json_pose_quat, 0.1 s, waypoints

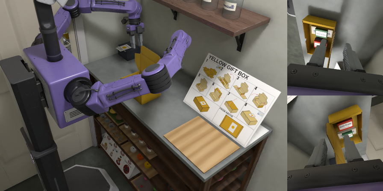R 550 -149 220, -3 38 -93, -99 12 8, 40. L 570 147 223, -5 -23 -97, 100 3 -6, 40. Base. Camera -228 -1040 980, 46 64 -62, 82 -58 1
{"right": {"position": [0.550, -0.149, 0.220], "rotation": [0.114, -0.646, 0.739, 0.155], "gripper": 0.040}, "left": {"position": [0.570, 0.147, 0.223], "rotation": [0.060, 0.689, 0.716, -0.100], "gripper": 0.040}, "base": [0.000, 0.000, 0.000]}

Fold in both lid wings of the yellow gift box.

{"right": {"position": [0.571, -0.152, 0.217], "rotation": [0.122, -0.685, 0.699, 0.165]}, "left": {"position": [0.570, 0.147, 0.222]}}
